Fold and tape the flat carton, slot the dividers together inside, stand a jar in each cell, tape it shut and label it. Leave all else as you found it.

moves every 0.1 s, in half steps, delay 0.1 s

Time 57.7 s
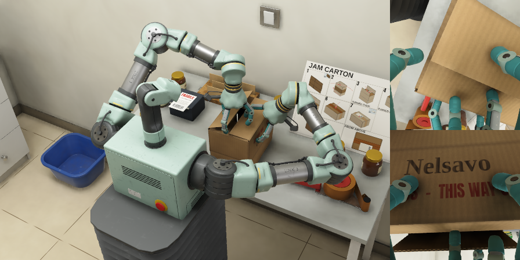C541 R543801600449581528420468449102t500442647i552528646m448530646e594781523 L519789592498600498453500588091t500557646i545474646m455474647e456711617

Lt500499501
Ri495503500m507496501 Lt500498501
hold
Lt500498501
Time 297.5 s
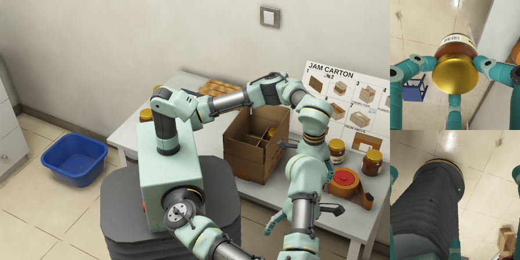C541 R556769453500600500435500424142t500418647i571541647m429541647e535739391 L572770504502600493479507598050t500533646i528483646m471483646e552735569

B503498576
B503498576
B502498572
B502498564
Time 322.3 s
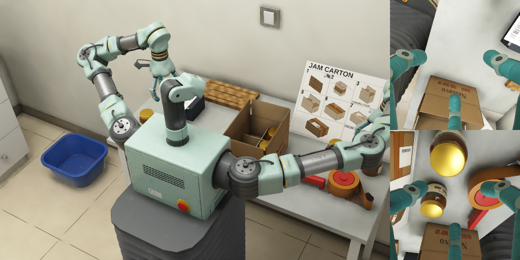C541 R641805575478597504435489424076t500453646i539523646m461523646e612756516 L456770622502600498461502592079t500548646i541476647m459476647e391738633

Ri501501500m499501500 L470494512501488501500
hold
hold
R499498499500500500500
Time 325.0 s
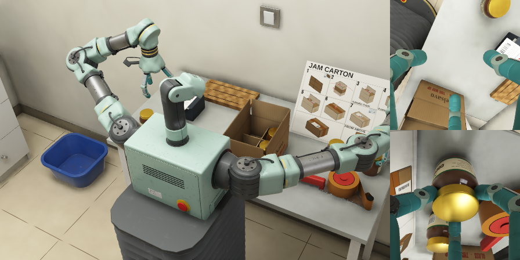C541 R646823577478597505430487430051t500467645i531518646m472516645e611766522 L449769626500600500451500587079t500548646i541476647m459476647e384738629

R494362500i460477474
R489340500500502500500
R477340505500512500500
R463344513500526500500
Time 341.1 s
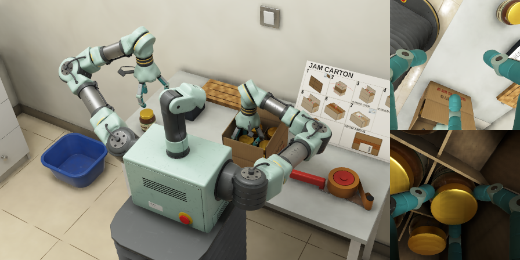C541 R531823605494600504412493547056t500463645i530517645m468518646e584778555 L445769612500600500448501585079t500548646i541476647m459476647e381738613

R500396497e498432513
R500382494i501501500e495426513
R503380494t500499500i502501500m499501500e498416510
R504378493t500499501i503502501m498501501e498416504
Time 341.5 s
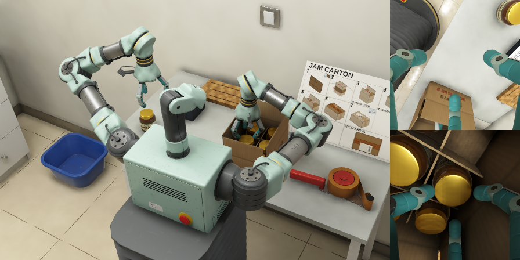C541 R531810605494600504412493547056t500463645i530518645m468518646e584769556 L445769612500600500448501585079t500548646i541476647m459476647e381739613

R507380493t500498501i503501501
R510382487500494500500t500502501i498498501m503499501 L500500500500504500500
R531406460500470500500t500510500i492495500m509495500 L491520520497520497500
R551430426500440497500t500508498i490494497m511494497 L482542545494540494500
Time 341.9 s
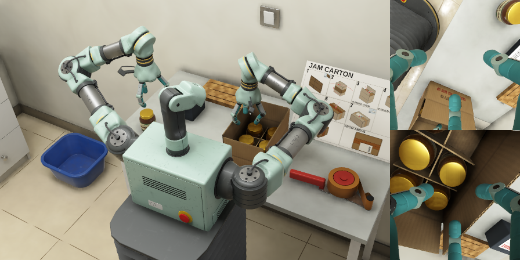C541 R532792604494600504412493547059t500462646i532519646m467519646e584756557 L445769612500600500448501586079t500548646i541476647m459476647e381738613

R570452400502416496500t500502500i498499500m502499500 L475558566493556490500
R577462384502404496500t500501500i498499500m502499500 L472566574493566490500
R580466381502400496500t500514496i484491494m516491494 L472570577493568490500
R582464380500398497500t500502501i499499501m501499501 L470572579493570490500
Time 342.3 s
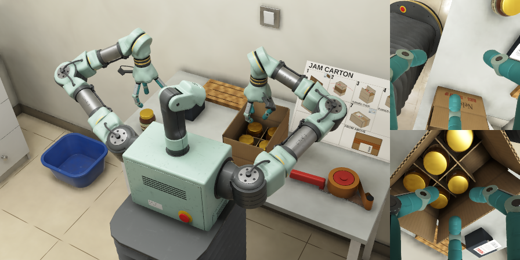C541 R541783592495600502401495512045t500468646i526515646m474515646e593747546 L442776621504600495471506595079t500548646i541476647m459476647e376743611

R582464380500398497500t500505499i493496498m507496498 L470572579495570489500
R579466380499398496500t500495503i507504504m493504504 L470572579495570489500
R579466380502398496500i505503502m495503502e549470369 L470570579495570489500
R579466380502398496500m495503502 L470570579493570490500
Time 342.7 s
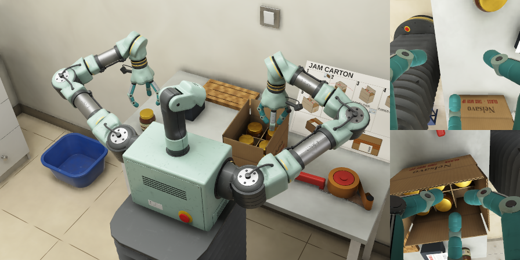C541 R554777574496600501409497459030t500475645i519511645m481511645e604740528 L438788633507599489508510599079t500548646i541476647m459476647e373748609

R579466380502398496500t500499500 L470570579493570490500
R580464381502398496500 L470568579495570489500
R579466380500398494500 L470570579495570489500
R576468386500402494500 L472568574496566490500
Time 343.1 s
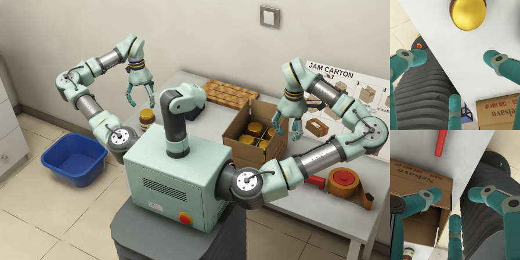C541 R566772556498600500443499418039t500472647i524514647m476514647e611736506 L433799645508598482544513589079t500548646i541476647m459476647e375752611

R554476415500426497500 L479548553496548493500
R531486451 L488526531499528496500
hold
hold
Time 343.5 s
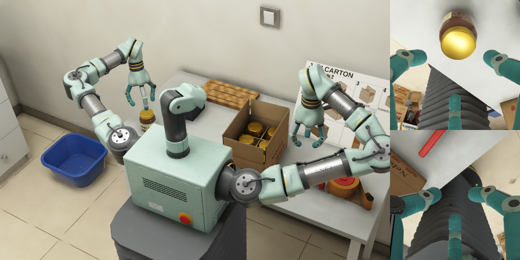C541 R576769542500600501482501402039t500472646i524514647m476514647e612735487 L429808655506597477568513572079t500548646i541476647m459476647e380753615

R500498497
hold
hold
hold
L503496497
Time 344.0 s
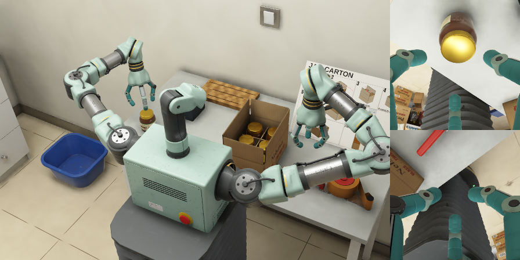C541 R576768541500600500485500401039t500472646i524514647m476514647e612735486 L429809656506597477569512571079t500548646i541476647m459476647e380754615

hold
hold
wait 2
L501534501t500496500i495503500m504503500
L503570503t500486498i483510497m517510497
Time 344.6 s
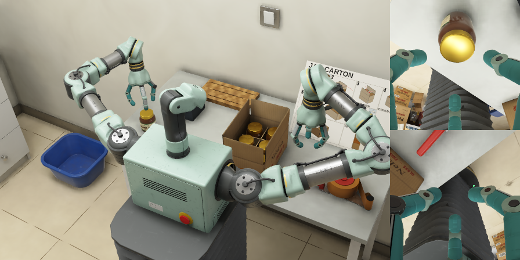C541 R576768541500600500485500401039t500472646i524514647m476514647e612735486 L430808656506597477569512571079t500548646i541476647m459476647e380753615

L501590504t500494500i493504499m508505499
L503584503t500484497i482510495m519511495
L500556500t500497501i498501501m502501501
L500530497t500497501m502501502
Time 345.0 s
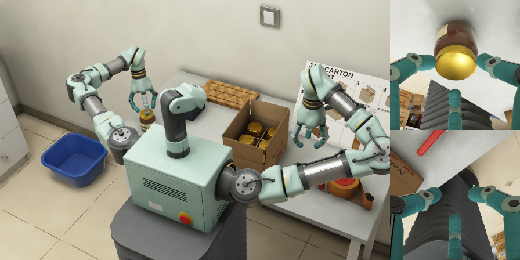C541 R576768541500600500485500401039t500472646i524514647m476514647e612735486 L430820657506597477569513571054t500537646i530483645m471483645e381758616

Lt500497500i495504500m505503500
L499506499m503502500
L497470500m502502501
L497424500t500497499
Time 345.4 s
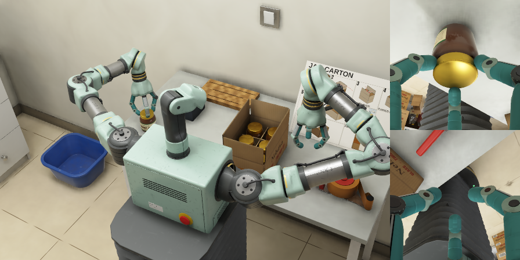C541 R576768541500600500485500401039t500472646i524514647m476514647e612735486 L430822656507597477569512571050t500535646i529483646m474484644e381760616

L500384497
L506360489503504500500t500494499i493504498m505503499
L522368476501512501500t500494499i495503499m506503498
L542384465500526500500t500500501i504498502m496498501
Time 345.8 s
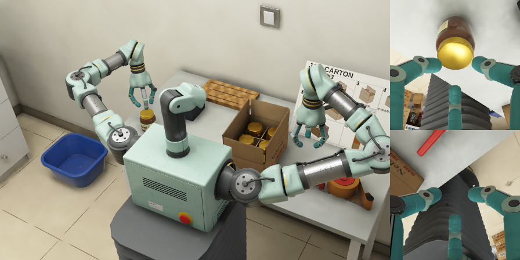C541 R576768541500600500485500401039t500472646i524514647m476514647e612735486 L430809657506597477569512571041t500532645i523487644m476486645e381754616

L568408449500544500500
L573434446500548500500
L553462457499536501500m497498501
hold
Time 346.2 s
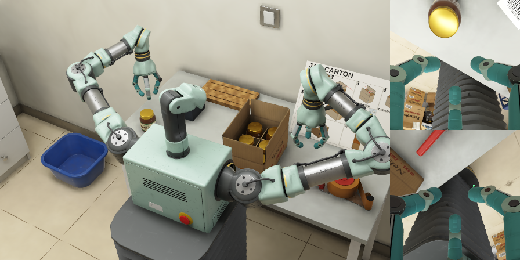C541 R576768541500600500485500401039t500472646i524514647m476514647e612735486 L438793651502597477581512557045t500531646i526485646m474485646e385746617

L509492489
hold
hold
hold
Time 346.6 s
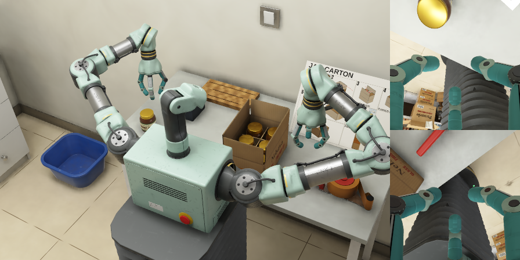C541 R576768541500600500485500401039t500472646i524514647m476514647e612735486 L442791648500597476585513550046t500531646i527485646m473484646e387744618

L477530514500486500500t500507500i506496500m494497500
L454564527500472500500t500515500i513492500m487493500
L433594542500458500500t500515500i514492500m487492500
L427598545500456500500
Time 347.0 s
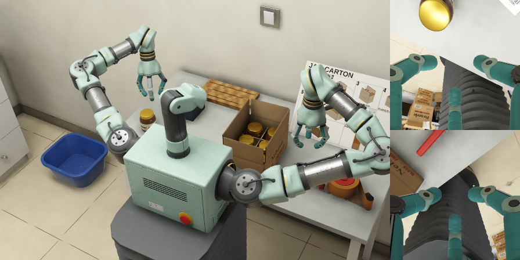C541 R577769541500600500485500401039t500472646i524514647m476514647e612735486 L440795649501597476583513555058t500538646i531482647m468482646e386746618

L444574534501466501500
L467542518m498499500
L489514505
hold
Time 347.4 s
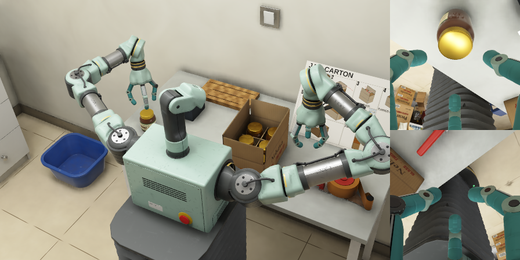C541 R576768541500600500485500401039t500472646i524514647m476514647e612735486 L430808656505597477570513570079t500547646i541476646m459476646e381753616

hold
hold
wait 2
L500534500t500497500i496502500m504502500
L500570503t500487498i484509497m516509497
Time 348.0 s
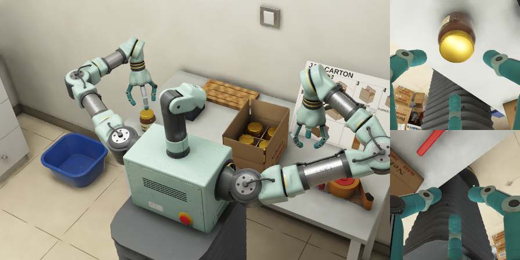C541 R576768541500600500485500401039t500472646i524514647m476514647e612735486 L430808656505597477570513571079t500547646i541476646m459476646e381754616

L500590503t500494500i493504499m507504499
L500586503t500485498i482510496m518510496
L500556500501500499500t500497502i498501502m501501502
L500530497t500497501i498501502m502501502
